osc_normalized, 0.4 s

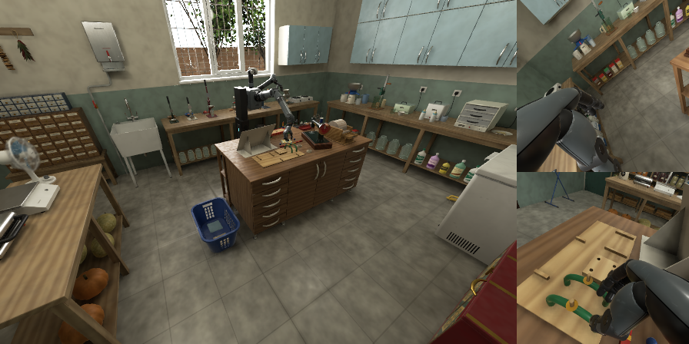R 39 -844 115, 17 -34 -92, -98 -5 -17, 31, tips 17 23 123, 26 71 125, 6 71 124, -13 40 66. L 618 173 410, 0 0 -100, -100 0 0, 96, tips 17 13 122, 29 -106 123, 6 -107 125, -18 -107 121. Base. Camera -1190 -2324 895, 42 74 -53, 86 -50 -2

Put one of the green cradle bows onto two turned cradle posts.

[0.007, -0.032, -0.051, 0.000, -0.011, 0.002, 0.34, 0.000, 0.000, 0.000, 0.000, 0.000, 0.000, 0.000, 0.000, 0.000, 0.000, 0.000, 0.000, 0.000, 0.000, 0.000, 0.000, 0.000, 0.000, -1.00, 0.000, 0.000, 0.000, 0.000, 0.000, 0.000, 0.000, 0.000, 0.000, 0.000, 0.000, 0.000, 0.000, 0.000, 0.000]
